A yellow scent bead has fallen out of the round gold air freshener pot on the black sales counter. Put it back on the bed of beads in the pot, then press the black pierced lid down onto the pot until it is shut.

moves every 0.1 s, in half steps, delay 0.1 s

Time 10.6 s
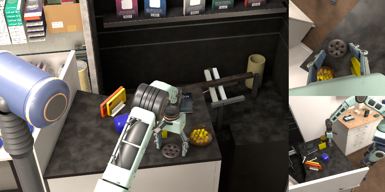C542 R514860570500600500408500539095e497735503

R501500502500500500477
hold
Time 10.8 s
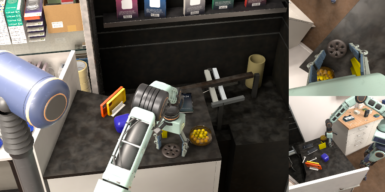C542 R514861570500600500408500539095e497735503

R500500500
hold
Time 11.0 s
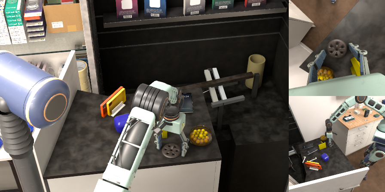C542 R514861570500600500408500539088e497735504

R503502498500500500500
R502502499
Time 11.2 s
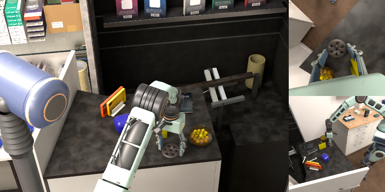C542 R514860570500600500408500539076e497735503

R500498500
R500480500500500500494
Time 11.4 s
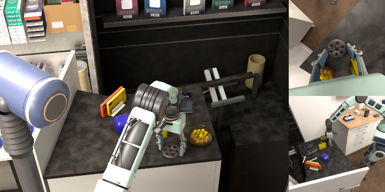C542 R514860570500600500408500539076e497735503

R500458500
R499440498
